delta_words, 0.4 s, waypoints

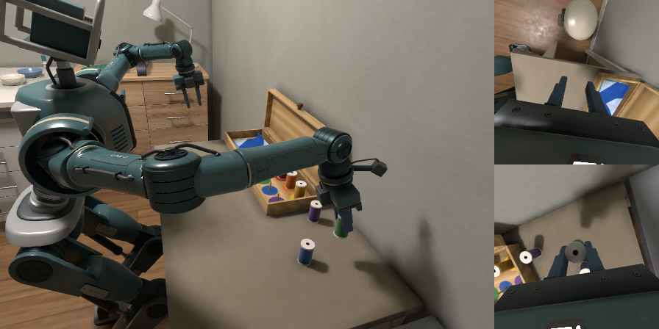R 244 435 501, 34 94 4, 15 -1 -99, 32. L -197 386 1128, 17 98 5, 94 -17 30, 36. Base. Camera 1354, 3 51 86, 100 -5 0

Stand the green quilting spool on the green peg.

R left 63 up 14 away 127 ccw 9 close 6 B500500500
